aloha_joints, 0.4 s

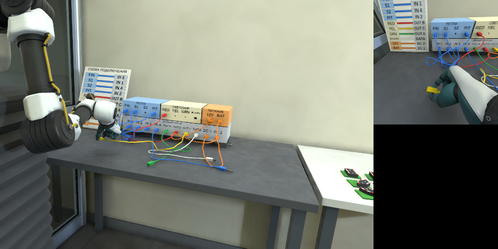R joints -24 19 123 25 -46 42, 365 -222 64, 22 57 -79, 93 -37 0, 3, tips 16 33 124, 16 59 126, 7 44 64, -10 42 57, -22 41 52. Torso joints 417. Base. Camera -684 -681 395, 97 8 -23, 10 -99 6
[-0.426, 0.327, 2.145, 0.437, -0.808, 0.729, 0.03, 0.016, 0.033, 0.124, 0.016, 0.059, 0.126, 0.007, 0.044, 0.064, -0.010, 0.042, 0.057, -0.022, 0.041, 0.052, 0.417, 0.000, 0.000, 0.000]

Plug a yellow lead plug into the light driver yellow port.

[-0.418, 0.462, 2.168, 0.092, -0.850, 1.343, 0.00, 0.018, 0.057, 0.115, 0.020, 0.035, 0.116, 0.007, 0.045, 0.063, -0.010, 0.042, 0.056, -0.021, 0.042, 0.052, 0.417, 0.000, 0.000, 0.000]
